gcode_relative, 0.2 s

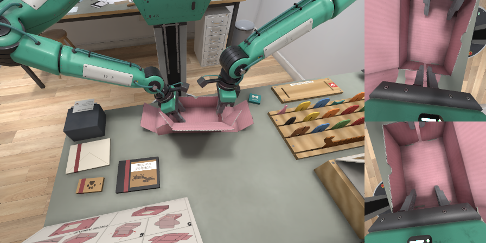R 438 -34 17, 10 45 -89, 98 -20 0, 50. L 476 109 66, 0 -5 -100, -98 20 -1, 9. Base. Camera 881 -108 579, -59 10 -80, 19 98 -2

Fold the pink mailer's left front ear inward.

T1 G91 G1 X-1.3 Y-2.7 Z9.9 A-1.4 B0.2 C-0.2 S52.7
T2 G91 G1 X0.6 Y0.7 Z-1.0 A0.0 B0.0 C0.0 S13.3
